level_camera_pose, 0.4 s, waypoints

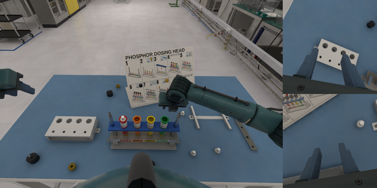R 129 483 404, 2 92 39, 100 0 -6, 34. L -399 306 323, -8 86 51, 99 -1 16, 45. Base. Head 0 45. Camera 611, 0 70 71, 100 0 0
R532621351502592539600500494034 L400577331492586551599499516045 B500500500 E500500

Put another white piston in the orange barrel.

R557639363517587547593501464034
